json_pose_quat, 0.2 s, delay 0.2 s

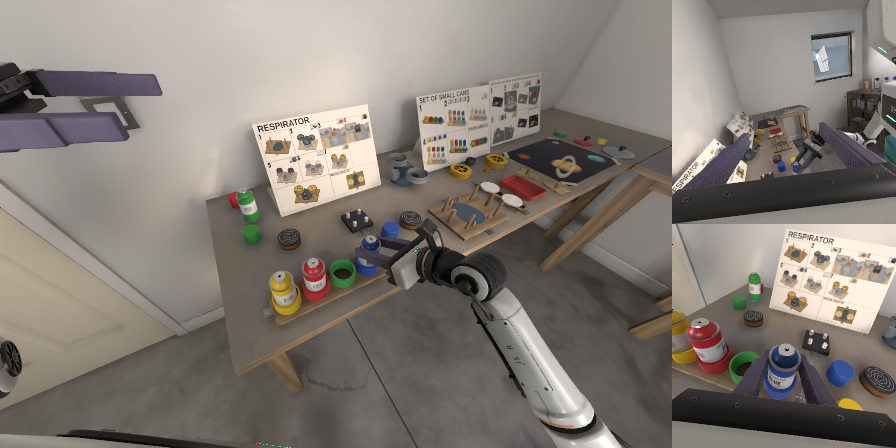R 519 -38 92, 60 60 -53, 71 -71 1, 51. L 405 269 451, 37 -93 -7, -93 -37 -2, 128. Base. Head 6 45. Camera 151 8 533, 71 7 -71, 10 -99 0
{"right": {"position": [0.519, -0.038, 0.092], "rotation": [0.184, -0.807, -0.336, -0.450], "gripper": 0.051}, "left": {"position": [0.405, 0.269, 0.451], "rotation": [0.375, 0.601, -0.417, 0.569], "gripper": 0.128}, "base": [0.000, 0.000, 0.000], "head": [0.102, 0.783]}

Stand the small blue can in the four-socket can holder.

{"right": {"position": [0.519, -0.038, 0.093], "rotation": [0.184, -0.807, -0.336, -0.449], "gripper": 0.063}, "left": {"rotation": [0.374, 0.601, -0.417, 0.570]}}
